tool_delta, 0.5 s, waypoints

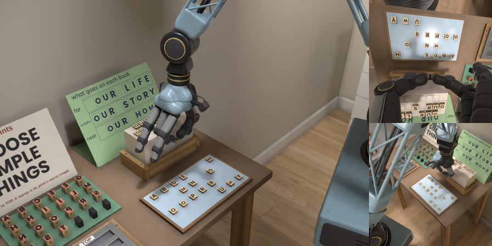R -38 682 937, -7 99 -8, -70 -11 -70, 10, tips 0 -18 158, 30 106 170, 0 15 160, -30 106 171. Camera 1608, -1 56 83, 100 2 0

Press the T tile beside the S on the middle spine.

R409453475498499500490t500502499i500500500m500497498r500500500
